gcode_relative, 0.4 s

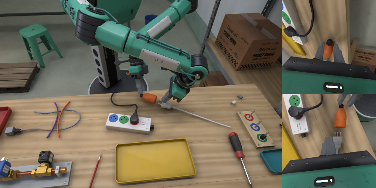R 678 -252 83, -36 -24 -90, -55 84 0, 0. L 545 -257 48, 47 -24 -85, -35 83 -43, 26. Camera 931 -661 643, -46 48 -75, 72 70 1

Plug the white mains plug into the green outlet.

T1 G91 G1 X1.1 Y17.3 Z-7.0 A-3.5 B5.2 C-4.4 S49.2
T2 G91 G1 X0.1 Y0.2 Z0.0
